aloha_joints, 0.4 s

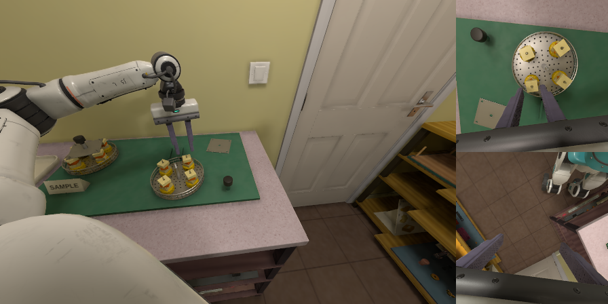R joints 147 52 -121 98 -55 103 -140, 400 -299 263, 0 0 -100, 0 100 0, 128. L joints 105 72 -94 101 -83 100 -99, 428 401 99, 0 0 -100, -79 62 0, 38. Torso joints 365. Base. Head 32 39. Camera 143 45 432, 66 41 -63, 52 -85 0
[1.837, 1.258, -1.636, 1.767, -1.453, 1.738, -1.723, 0.30, 2.572, 0.905, -2.103, 1.705, -0.965, 1.800, -2.436, 1.00, 0.365, 0.000, 0.000, 0.000, 0.550, 0.682]

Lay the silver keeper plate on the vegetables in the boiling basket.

[1.802, 1.111, -1.623, 1.564, -1.468, 1.725, -1.898, 0.69, 2.571, 0.904, -2.104, 1.704, -0.965, 1.799, -2.437, 1.00, 0.365, 0.000, 0.000, 0.000, 0.550, 0.682]
